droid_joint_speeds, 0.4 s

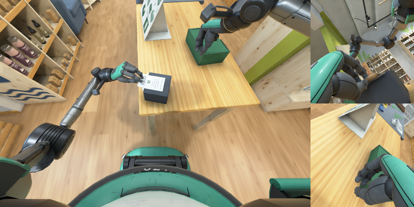R joints 90 61 -72 115 61 -71 45, 563 -190 167, 1 0 -100, 99 17 1, 6, tips 15 36 124, 24 58 126, 6 58 125, -10 40 66, -22 39 60. L joints 38 23 -23 68 137 -93 -97, 476 70 80, -18 -93 -34, 8 33 -94, 0, tips 15 -44 121, 22 -55 124, 1 -55 124, -10 -40 59, -21 -40 54. Torso joints 158. Base. Head 0 50. Camera 173 0 456, 44 0 -90, 0 -100 0

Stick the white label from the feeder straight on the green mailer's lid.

[0.00, 0.00, 0.00, 0.01, 0.00, 0.00, 0.00, 0.93, 0.000, 0.000, 0.000, 0.000, 0.000, 0.000, 0.000, 0.000, 0.000, 0.000, 0.000, 0.000, 0.000, 0.000, 0.000, -0.01, 0.08, 0.07, 0.17, 0.05, 0.04, 0.15, 1.00, -0.001, -0.003, 0.000, 0.000, 0.000, 0.000, 0.000, 0.000, 0.000, -0.002, -0.002, -0.002, -0.001, -0.002, -0.003, 0.000, 0.000, 0.000, 0.000, 0.00, 0.00]
